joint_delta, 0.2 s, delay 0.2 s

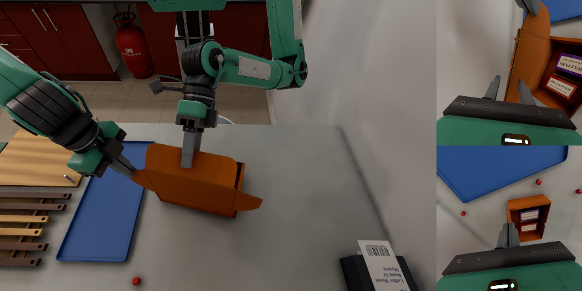R joints 83 40 -102 93 -88 57 -23, 624 -151 194, 6 31 -95, -96 27 3, 2. L joints 33 12 -47 108 5 -81 -54, 636 1 249, 73 -19 -66, -63 19 -75, 40. Torso joints 785. Base. Camera 868 49 619, -58 4 -81, 6 100 0

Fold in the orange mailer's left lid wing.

R500499500498501501499498 L514532557554627400469500 B500500500
